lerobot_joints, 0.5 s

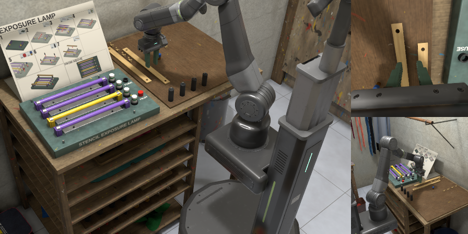R joints -22 33 86 1 61 21, 535 119 79, -1 1 -100, -1 100 1, 29. Torso joints 354. Base. Camera -714 1057 1135, 57 -50 -65, -62 -78 5
{"j1.pos": -21.5, "j2.pos": 33.2, "j3.pos": 85.6, "j4.pos": 0.5, "j5.pos": 61.3, "j6.pos": 20.9, "grip.pos": 27, "t1.pos": 353.7, "forward.pos": 0.0, "left.pos": 0.0, "turn_left.pos": 0.0}

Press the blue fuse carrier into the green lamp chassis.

{"j1.pos": -9.9, "j2.pos": 40.0, "j3.pos": 74.5, "j4.pos": 0.1, "j5.pos": 65.6, "j6.pos": 9.5, "grip.pos": 27, "t1.pos": 353.8, "forward.pos": -0.1, "left.pos": 0.0, "turn_left.pos": 0.0}
